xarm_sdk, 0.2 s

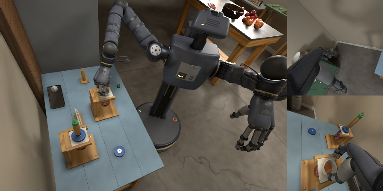R 330 -449 214, 0 0 -100, 100 -7 0, 55, tips 15 10 124, 24 80 125, 6 80 125, -10 42 60, -22 41 56. L 594 85 492, 0 0 -100, -100 0 0, 96, tips 15 12 123, 21 -106 124, 4 -106 125, -13 -107 122, -28 -104 102. Base. Camera 904 -267 915, -65 4 -76, -16 97 19
right.set_servo_cartesian([329.6, -448.8, 214.4, -179.9, -0.1, 86.2])
right.set_gripper_position(485)
right.move_thumb(15.1, 10.3, 124.2)
right.move_index(23.8, 80.1, 125.4)
right.move_middle(6.1, 79.9, 125.3)
right.move_ring(-9.9, 41.5, 60.3)
right.move_little(-21.7, 40.6, 55.5)
left.set_servo_cartesian([593.8, 85.3, 492.2, 180.0, 0.0, -90.0])
left.set_gripper_position(850)
left.move_thumb(15.1, 12.0, 123.1)
left.move_index(21.1, -105.6, 124.2)
left.move_middle(4.0, -106.2, 125.3)
left.move_ring(-12.6, -106.9, 121.5)
left.move_little(-28.2, -104.4, 102.2)
base.move(0.0, 0.0, 0.0)

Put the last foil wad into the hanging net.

right.set_servo_cartesian([329.5, -448.8, 214.4, -179.9, -0.1, 86.2])
right.set_gripper_position(480)
right.move_thumb(15.2, 12.0, 124.2)
right.move_index(23.7, 81.5, 125.4)
right.move_middle(6.0, 80.8, 125.2)
right.move_ring(-9.9, 39.5, 64.3)
right.move_little(-20.7, 39.3, 57.9)
left.set_servo_cartesian([593.9, 85.4, 492.1, 180.0, 0.0, -90.1])
